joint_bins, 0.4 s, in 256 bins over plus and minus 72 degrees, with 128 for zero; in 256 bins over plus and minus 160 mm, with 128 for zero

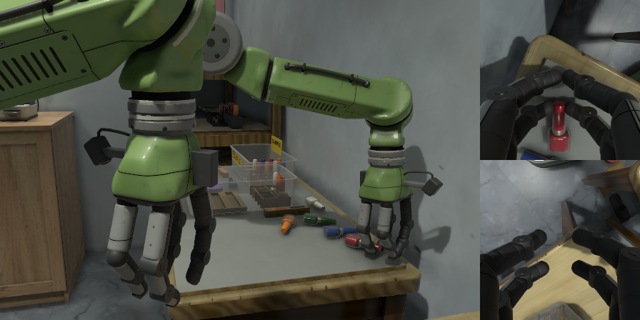R joints -24 -40 84 63 128 138 72, 390 -58 134, -1 0 -100, 17 99 0, 24, tips 18 -20 147, 18 20 147, -18 20 146, -18 -20 146. L joints 11 37 28 14 31 -89 65, 655 285 33, 8 -7 -99, -63 -78 0, 0, tips 18 8 147, 18 -6 146, -18 -14 147, -18 12 147. Torso joints 698. Base. Camera 533 -370 337, -21 95 -23, 97 22 1

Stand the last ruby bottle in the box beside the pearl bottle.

128 128 128 128 128 128 128 49 128 128 128 128 128 128 128 128 128 128 128 128 125 138 124 123 123 116 139 0 128 128 128 128 128 128 128 128 128 128 128 128 129 128 128 128
